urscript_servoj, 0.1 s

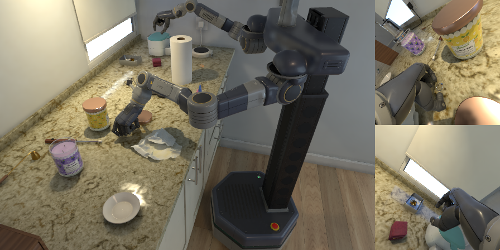R joints 83 84 -61 80 71 -56 7, 554 -557 199, 40 -10 -91, 89 -22 41, 16, tips 15 25 124, 15 68 125, 6 44 74, -10 40 66, -21 39 60. L joints 18 86 -92 64 50 -84 89, 652 147 2, 0 0 -100, -77 -63 0, 22, tips 16 -20 107, 17 -71 108, 6 -43 74, -10 -40 66, -22 -39 60. Torso joints 536. Base. Camera 423 985 678, -2 -80 -61, -100 3 -1
servoj([1.4451, 1.4583, -1.0607, 1.3885, 1.2361, -0.9812, 0.1143]) # right
rq_move(213) # right
set_thumb([0.015, 0.025, 0.124]) # right
set_index([0.015, 0.068, 0.125]) # right
set_middle([0.006, 0.044, 0.074]) # right
set_ring([-0.010, 0.040, 0.066]) # right
set_little([-0.021, 0.039, 0.060]) # right
servoj([0.3092, 1.5073, -1.6050, 1.1187, 0.8806, -1.4742, 1.5538]) # left
rq_move(196) # left
set_thumb([0.016, -0.020, 0.107]) # left
set_index([0.017, -0.071, 0.108]) # left
set_middle([0.006, -0.043, 0.074]) # left
set_ring([-0.010, -0.040, 0.066]) # left
set_little([-0.022, -0.039, 0.060]) # left
set_torso([0.536])
set_base([0.000, 0.000, 0.0000])

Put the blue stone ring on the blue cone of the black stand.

rq_move(212) # right
set_middle([0.006, 0.044, 0.075]) # right
set_little([-0.021, 0.039, 0.059]) # right
servoj([0.3074, 1.4884, -1.6121, 1.1123, 0.8667, -1.4601, 1.5603]) # left
set_thumb([0.016, -0.021, 0.107]) # left
set_index([0.017, -0.070, 0.108]) # left
set_little([-0.021, -0.039, 0.060]) # left
